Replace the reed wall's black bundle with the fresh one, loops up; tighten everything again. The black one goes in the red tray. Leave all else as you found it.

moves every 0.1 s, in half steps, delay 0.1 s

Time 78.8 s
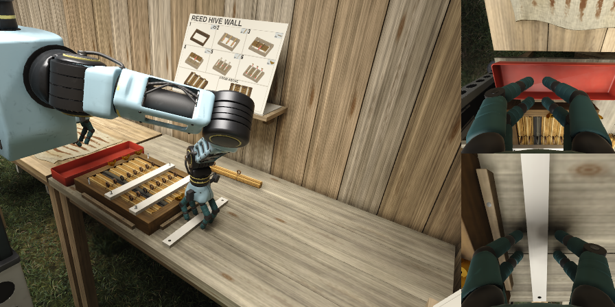C526 R484654449500600500581500441042t519472631i519530631m481530630r481471631e500550392 L365627522501600500559500581012t519514631i519486631m481486631r481514631e294544513

Rt500518495i500472491m500472491r500528491
Rt500494502i500508502m500508502r500492502
Rt500491502i500512502m500511502r500489502
R499494498t499489502i500514502m500513502r500487502
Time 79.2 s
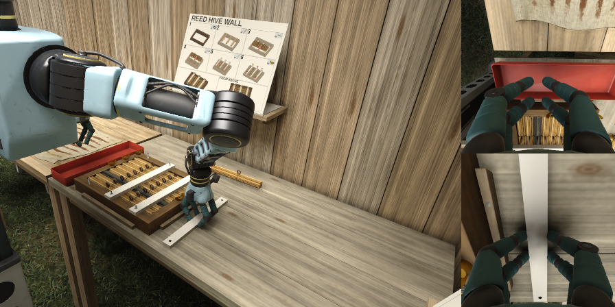C526 R484654449500600500581500441033t519475630i519524630m481525630r481475630e500550392 L365626522501600500559500581012t519514631i519486631m481486631r481514631e294544513

R499470498t499491501i500508501m500507501r500493501
R497436499i500502500m500501500r500498500
R489398506t500501500i500499500r500501500
R476382515t500503500i500498500m500498500r500502500
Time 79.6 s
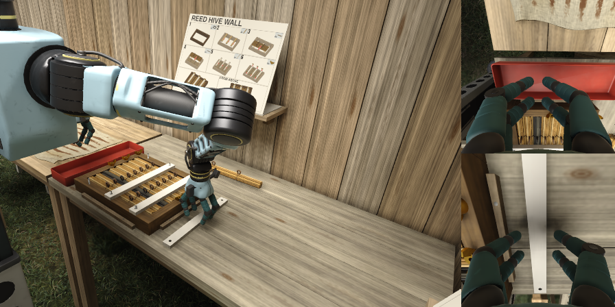C526 R484645449500600501581500441048t518467631i519531631m481531631r481469631e501547388 L366627522501600500559500581012t519514631i519486631m481486631r481514631e294544513

R442404540
R408442566e499488580
R383478586e492502622
R373492594
